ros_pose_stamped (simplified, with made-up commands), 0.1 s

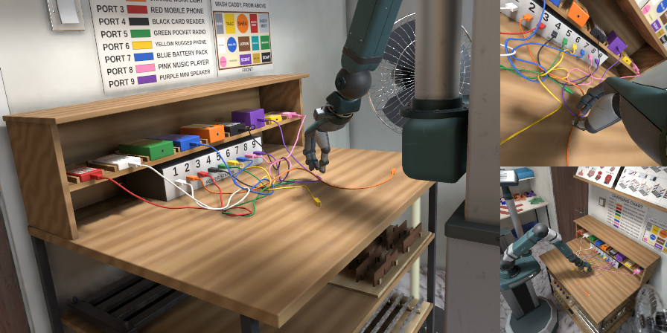R 275 543 832, -3 2 -100, 44 90 1, 16, tips 15 31 125, 24 62 125, 6 62 126. Base. Camera -647 7 1117, 75 61 -25, 61 -79 -8
pose: {position: {x: 0.2746, y: 0.5434, z: 0.8317}, orientation: {x: -0.226, y: -0.974, z: -0.007, w: 0.018}}
gripper: {position: 0.0165}
thumb: {thumb_x: 0.0148, thumb_y: 0.0308, thumb_z: 0.1248}
index: {index_x: 0.0236, index_y: 0.0623, index_z: 0.1255}
middle: {middle_x: 0.0065, middle_y: 0.0623, middle_z: 0.1257}
base: {forward: 0.0000, left: 0.0000, turn_left: 0.000}

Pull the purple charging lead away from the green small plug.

pose: {position: {x: 0.2752, y: 0.5434, z: 0.8313}, orientation: {x: -0.224, y: -0.974, z: -0.008, w: 0.015}}
gripper: {position: 0.0164}
thumb: {thumb_x: 0.0147, thumb_y: 0.0310, thumb_z: 0.1248}
index: {index_x: 0.0236, index_y: 0.0625, index_z: 0.1259}
middle: {middle_x: 0.0064, middle_y: 0.0624, middle_z: 0.1258}
base: {forward: 0.0001, left: 0.0000, turn_left: 0.000}
